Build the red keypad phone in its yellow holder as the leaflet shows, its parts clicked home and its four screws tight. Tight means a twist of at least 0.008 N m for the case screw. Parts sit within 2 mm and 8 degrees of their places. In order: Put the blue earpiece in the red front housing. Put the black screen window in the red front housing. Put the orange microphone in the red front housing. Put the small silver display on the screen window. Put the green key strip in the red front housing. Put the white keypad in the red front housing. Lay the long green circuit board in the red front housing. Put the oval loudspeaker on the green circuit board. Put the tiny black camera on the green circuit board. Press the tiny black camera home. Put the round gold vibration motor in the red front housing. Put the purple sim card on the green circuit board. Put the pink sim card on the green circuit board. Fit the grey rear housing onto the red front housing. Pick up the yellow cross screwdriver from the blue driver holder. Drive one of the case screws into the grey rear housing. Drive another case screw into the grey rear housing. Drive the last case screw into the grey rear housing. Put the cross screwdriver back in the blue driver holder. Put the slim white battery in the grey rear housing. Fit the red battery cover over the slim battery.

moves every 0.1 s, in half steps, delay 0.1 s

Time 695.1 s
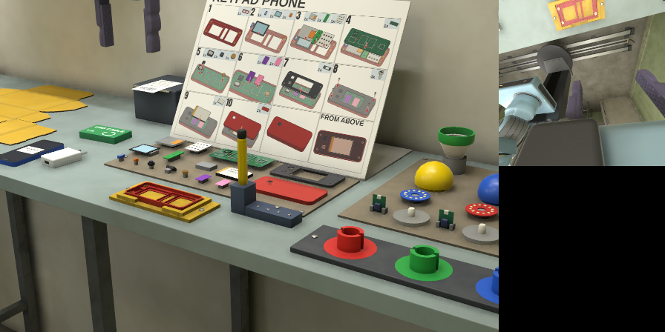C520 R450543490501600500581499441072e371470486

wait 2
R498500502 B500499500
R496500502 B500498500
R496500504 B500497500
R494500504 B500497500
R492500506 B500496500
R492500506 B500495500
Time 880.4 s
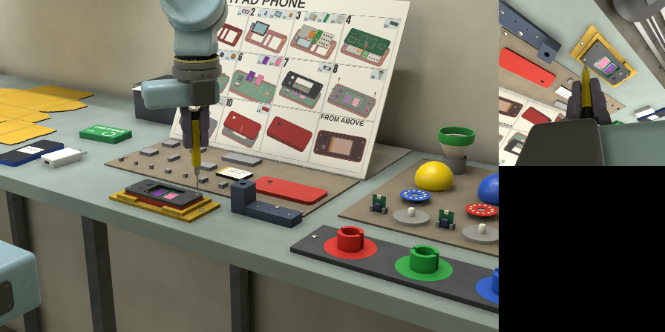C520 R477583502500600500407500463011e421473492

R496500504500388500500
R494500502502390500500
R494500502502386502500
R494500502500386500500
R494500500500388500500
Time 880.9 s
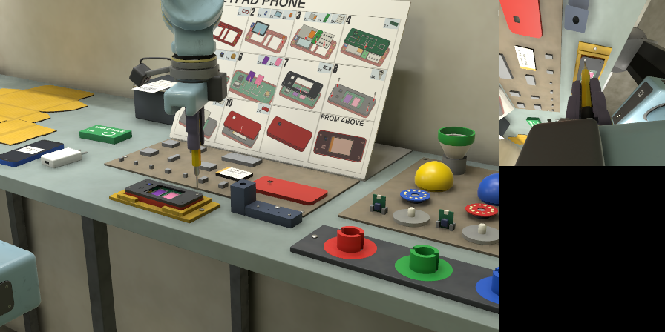C520 R476582503500600500489500401011e425471483

R492500498500386500500
R494500496502388502500
R496500496502388502500
R498500494502384500500
R496500494502386500500
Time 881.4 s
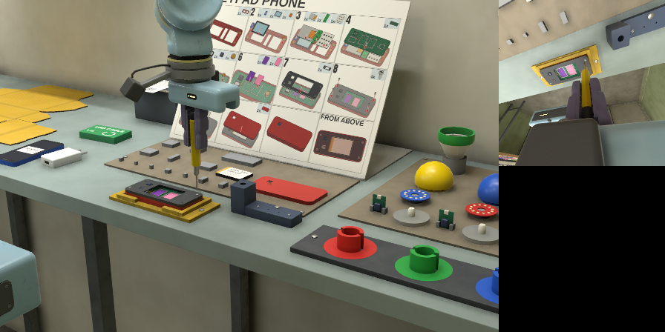C520 R474583503500600500581500442011e428470475

R498498492500386500500
R500500492500386500500
R502500494502386502500
R502500496502388502500
R504500496502388500500
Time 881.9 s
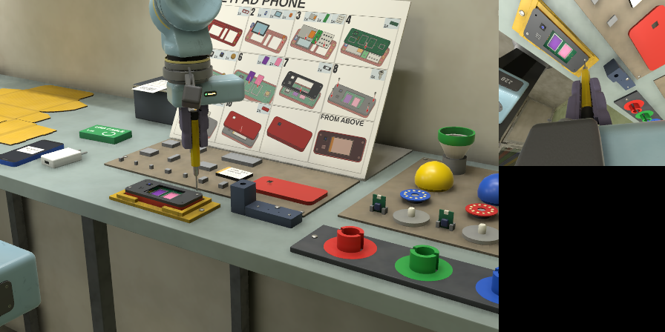C520 R474582501500600500590500544011e432470467

R504500496500386500500
R506500496500386502500
R506500498500394502500
R504500498502418500500
R502500500502444500500
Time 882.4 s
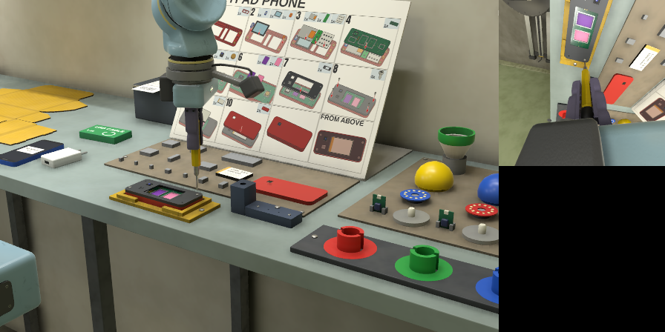C520 R475582500500600500499500600011e438472459

R502500500500472502500
R502500500500488502500
R500500500500496500500
hold
hold
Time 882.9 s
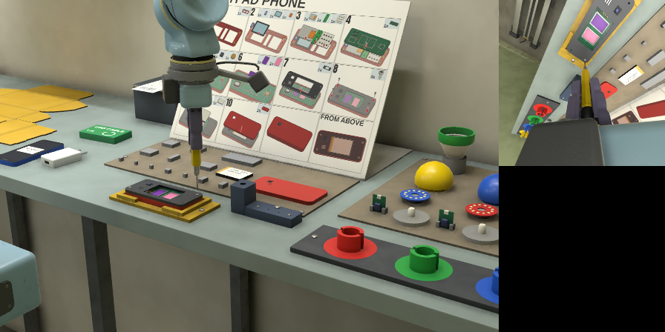C520 R476582500500600500479500598011e439472458

hold
R500506500
R500510500
R500512500
R500510500
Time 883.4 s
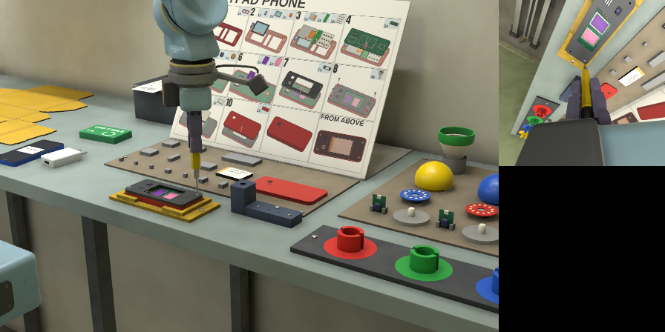C520 R476584500500600500479500598011e439473458

hold
R500508500500508500500
R498510500500546500500
R494512500498588500500
R494514502498610500500
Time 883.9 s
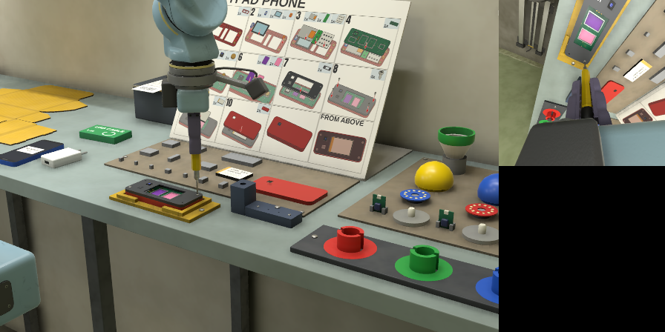C520 R475584500500600500503500600011e439473459

R494514502498618500500
R494514504498618500500
R494514506498616500500
R496514506498620500500
R498514506498618500500
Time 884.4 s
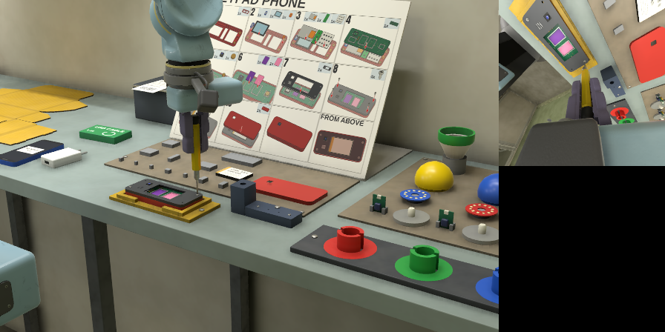C520 R474584501500600500594500534011e433471469

R500514506498618500500
R500514506500618500500
R502514506500618500500
R504514506498620500500
R504514506498620502500
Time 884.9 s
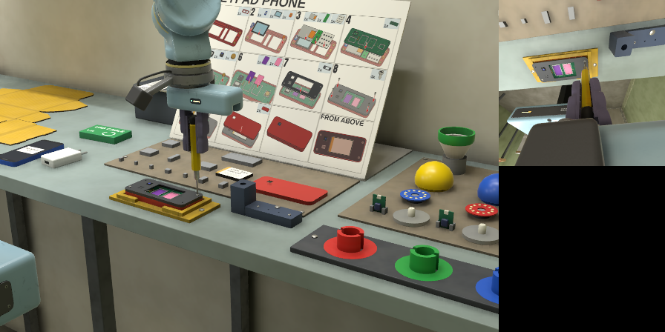C520 R474584503501600500580500440011e429471476

R506514506500620500500
R506514504500618500500
R506514502500618500500
R506514500500620500500
R506514500500620500500
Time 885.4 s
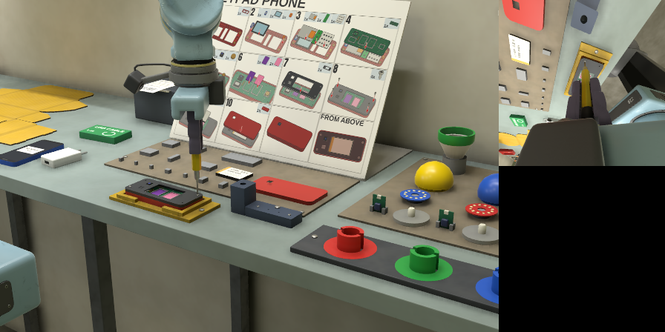C520 R476584503500600500482500402011e425472485

R506514498500616500500
R504514498500620500500
R504514496500620500500
R502512496500614498500
R502502498500578498500
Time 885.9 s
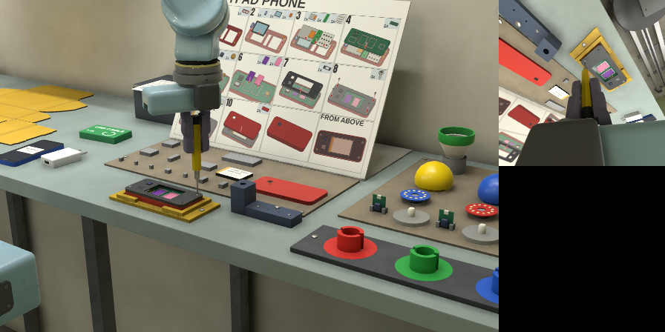C520 R477584502499600500405499470011e421475495

R500490500
R502488502
R500492500500502500500
hold
hold
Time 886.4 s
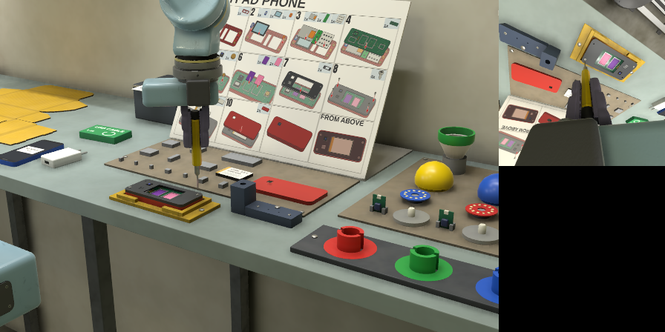C520 R477583502500600500400500493011e418475497

R502492498500494500500
R508484496500484500500
R520482491502460500500
R530484489502436500500
R540488485500414500500
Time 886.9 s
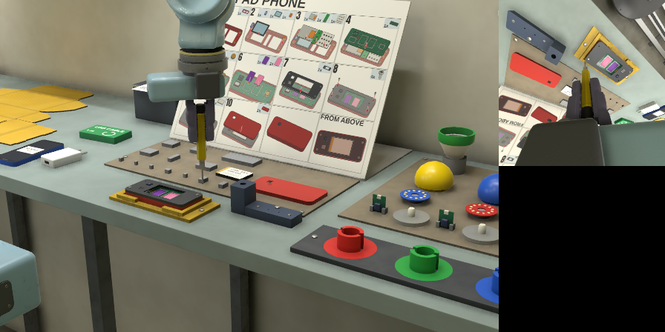C520 R480579501500600500404500472011e419474495

R546492481500398500500
R547496479500394502500
R545496477500396500500
R545498477502394500500
R543500477502394500500
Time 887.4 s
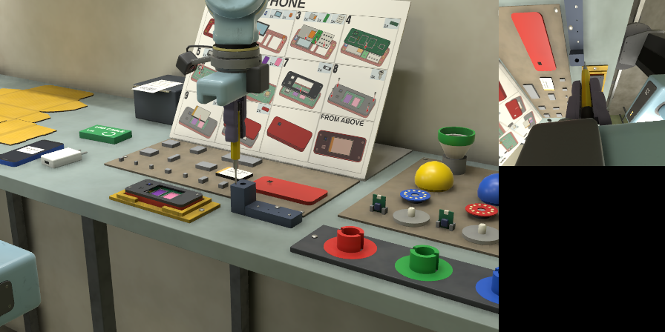C520 R492577495500600500467500406011e429474485

R543504477500394500500
R543504475500394500500
R541506473502400500500
R539508475502406500500
R532516481500428500500
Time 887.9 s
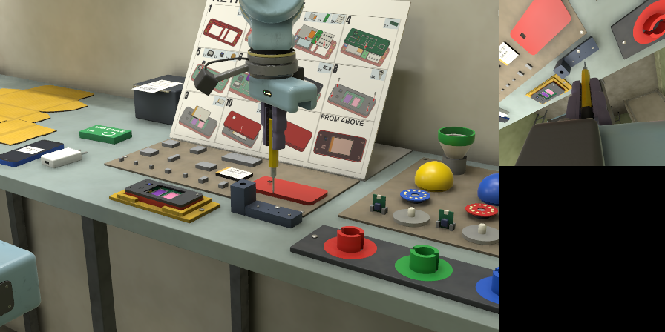C520 R505579487500600500566500425011e443477472

R520524487500454500500
R510524494500476500500
R504516498
R500508500500498500500
R498504500
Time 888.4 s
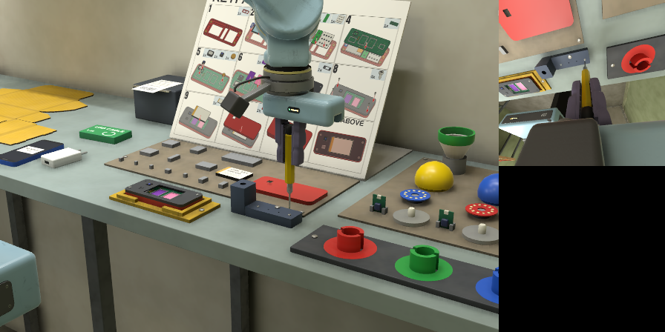C520 R508584486500600500581500441011e447480470

hold
hold
R500504500
R502508500
R502510500
R500508500
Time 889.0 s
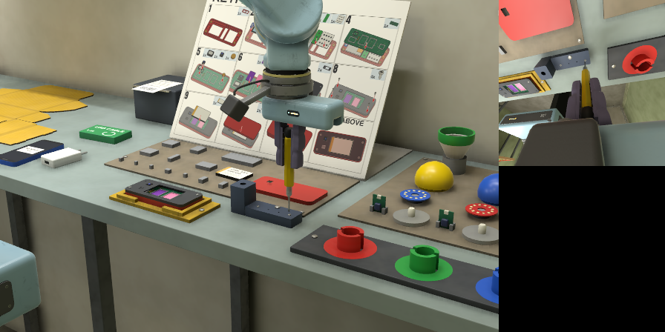C520 R508585486500600500581500441011e448481471

hold
R498504500
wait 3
R498504498
hold
hold
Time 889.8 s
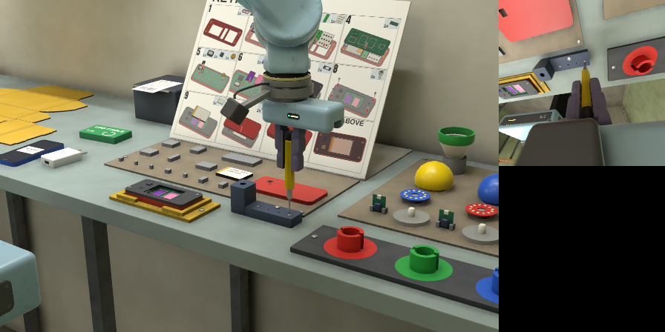C520 R508585486500600500581500441011e448481471

hold
R498488500
R494472500500494502500
R474462505500466500500
R452464513500434500500
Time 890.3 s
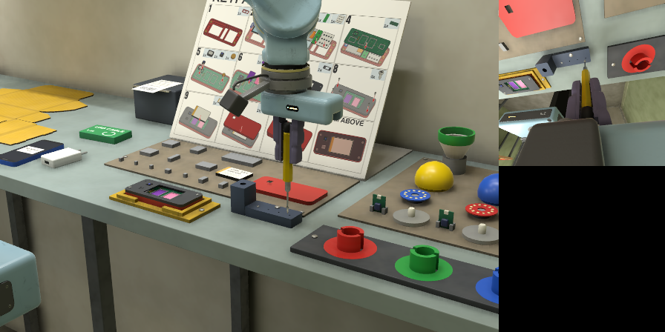C520 R507582486500600500584500445011e446480470

R433474522500408502500
R423484526500392502500
R419492532502388502500
R415494538502386500500
R413498544502386500500
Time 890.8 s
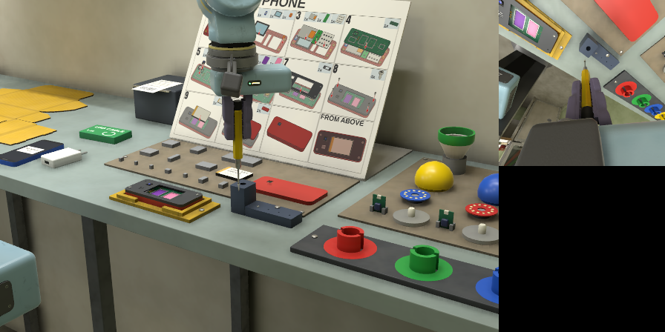C520 R487576493500600499594500534011e435471465

R415500546500390502500
R417502550500394502500
R421504554502400502500
R425506556502406502500
R435508550500420502500
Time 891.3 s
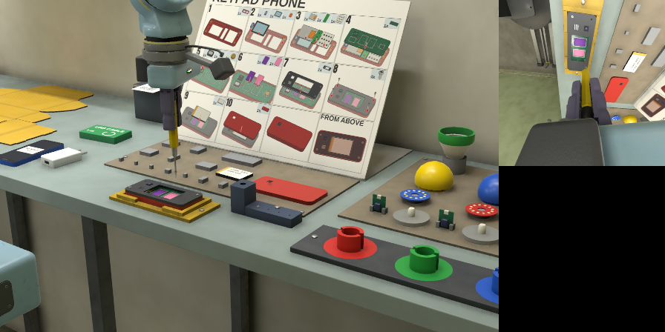C520 R465577507500600500521500598011e427467464

R451512539500440502500
R467514529502460502500
R484514516502478500500
R494512504
R500508500
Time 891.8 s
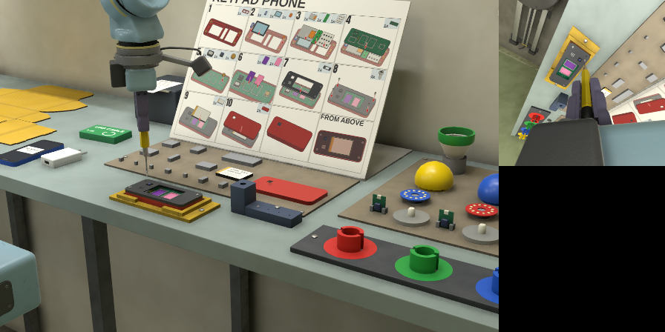C520 R455580515500600500479500598011e428468468

hold
hold
R500500500
hold
hold
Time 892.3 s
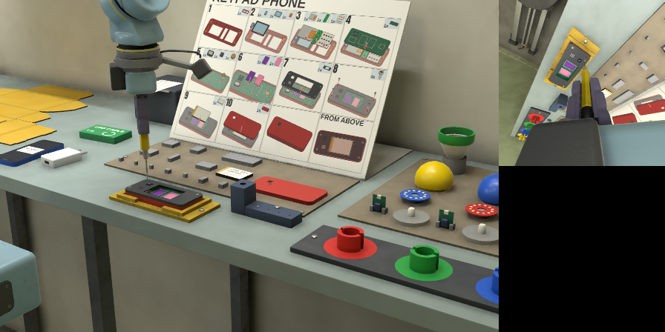C520 R455581515500600500479500598011e428468468

R496502502
R494504506
R496508506
R500508502
hold
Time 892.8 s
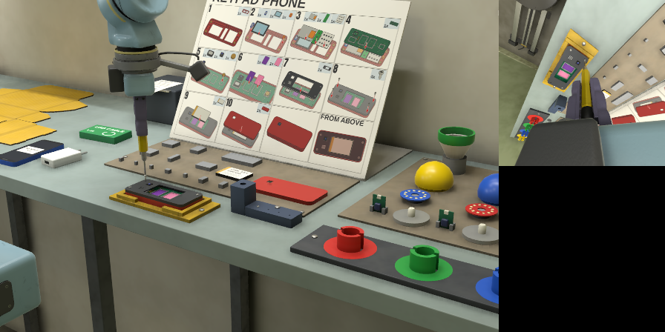C520 R454582516500600500479500598011e429469469

hold
hold
R500504500
R500508500
R500510500
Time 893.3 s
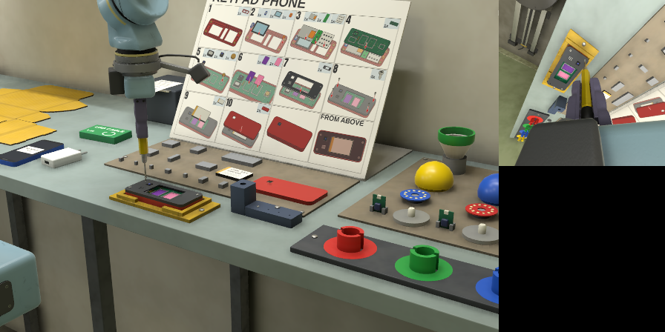C520 R454583516500600500479500598011e429469469

R500508500
R500506500
R500506500500508500500
R498506500500550500500
R496506500498592500500
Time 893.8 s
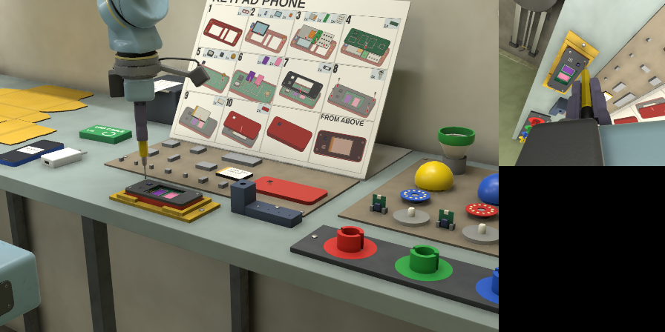C520 R454584516500600500486500599011e430470470

R494506502498614498500
R494506502498618498500
R496506504500620498500
R496506504498618500500
R498506506498616500500
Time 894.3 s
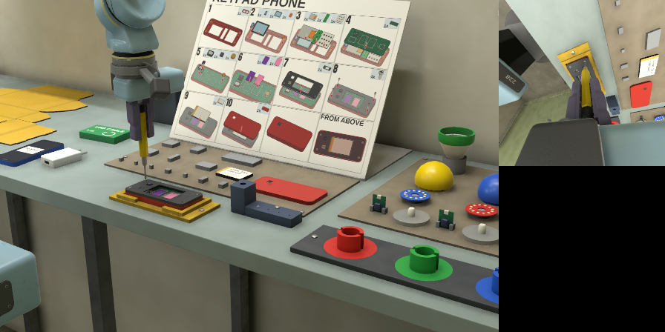C520 R453584517500600500585500552011e423468477

R498506506498620500500
R500506506498618498500
R502506506498620500500
R502506506498620500500
R504506506500620500500
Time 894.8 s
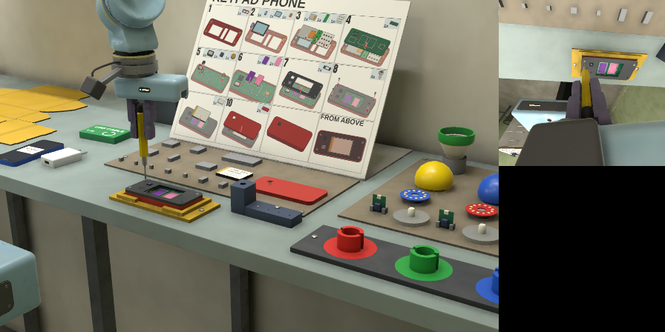C520 R453584519500600500584500446011e417468483

R504506504500618498500
R506506504498618500500
R506506502500618500500
R506506500500620500500
R506506500500620500500
